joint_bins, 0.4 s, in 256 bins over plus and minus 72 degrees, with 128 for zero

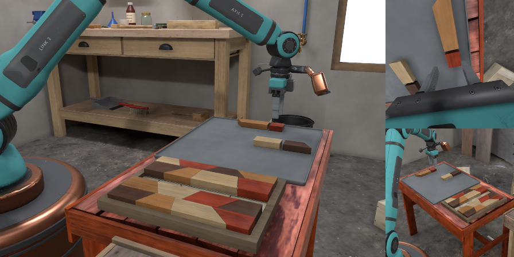R joints -36 37 83 0 61 39, 788 522 630, 0 -1 -100, 6 100 -1, 55. Camera 939 -603 926, -36 88 -30, 93 38 -1

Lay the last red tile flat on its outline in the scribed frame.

128 129 128 128 127 128 127
